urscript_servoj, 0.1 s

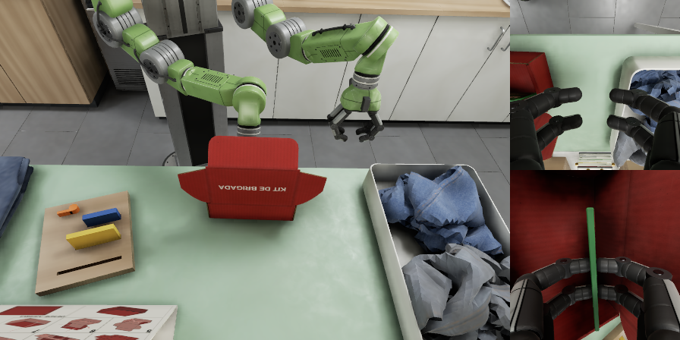R joints -35 -4 62 43 7 -102 86, 574 19 879, 46 -18 -87, 81 -31 50, 1, tips 19 -10 130, 18 8 130, -18 8 130, -18 -9 130. L joints 17 1 70 49 63 -140 -69, 576 311 988, 22 -8 -97, 35 94 0, 30, tips 18 23 131, 18 -23 130, -18 -23 130, -18 23 131. Torso joints 712. Base. Camera 1046 -144 1590, -58 23 -78, 33 94 3
servoj([-0.6075, -0.0656, 1.0834, 0.7564, 0.1241, -1.7762, 1.5027]) # right
rq_move(252) # right
set_thumb([0.019, -0.010, 0.130]) # right
set_index([0.018, 0.008, 0.130]) # right
set_middle([-0.018, 0.008, 0.130]) # right
set_ring([-0.018, -0.009, 0.130]) # right
servoj([0.2964, 0.0250, 1.2205, 0.8588, 1.1010, -2.4521, -1.2130]) # left
rq_move(195) # left
set_thumb([0.018, 0.023, 0.131]) # left
set_index([0.018, -0.023, 0.130]) # left
set_middle([-0.018, -0.023, 0.130]) # left
set_ring([-0.018, 0.023, 0.131]) # left
set_torso([0.712])
set_base([0.000, 0.000, 0.0000])

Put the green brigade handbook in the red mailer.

servoj([-0.5915, -0.0483, 1.0758, 0.7355, 0.1598, -1.7780, 1.4925]) # right
rq_move(255) # right
servoj([0.2967, 0.0264, 1.2194, 0.8578, 1.1011, -2.4518, -1.2134]) # left
set_ring([-0.018, 0.022, 0.131]) # left
set_base([0.000, 0.000, -0.0002])
